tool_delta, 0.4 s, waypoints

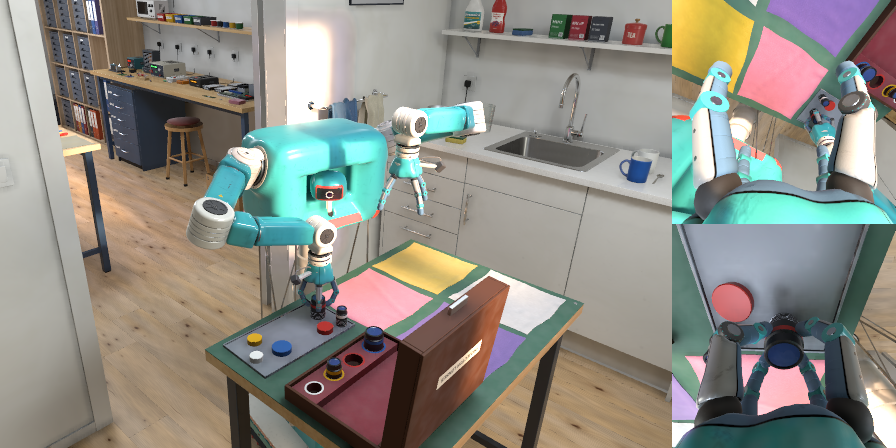R -29 798 1262, -1 100 0, -6 0 100, 36, tips 0 -26 123, 25 0 123, 0 24 123, -24 0 123. L 191 528 1341, 0 100 0, 51 0 -86, 126, tips 0 73 123, 73 0 123, 0 -73 123, -73 0 123. Base. Camera 847, 1 41 91, 100 -2 0

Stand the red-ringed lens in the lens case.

R501499491500500500485t500510496i483500493m500484493r515500493 B500500500
